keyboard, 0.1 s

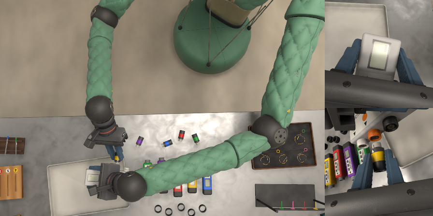R -160 983 -53, 18 64 -75, -94 34 6, 21. L -242 959 -124, -74 67 4, 8 3 100, 55. Camera 1918, 0 99 12, 100 0 0

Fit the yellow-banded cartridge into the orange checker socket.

R> a1 r1 s2 j1 x21 L> x19
